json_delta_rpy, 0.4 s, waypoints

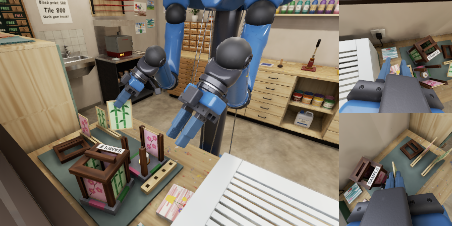R 616 -92 292, 55 -40 -73, -60 -80 -2, 6. L 702 244 339, 60 -23 -76, -36 -93 1, 28. Base. Camera 979 434 590, -69 -53 -49, -61 79 0

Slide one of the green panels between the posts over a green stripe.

{"right": {"position": {"x": -13.9, "y": 100.5, "z": 26.1}, "rotation": {"roll": -0.9, "pitch": -0.5, "yaw": 26.5}, "grip": 0.00}}
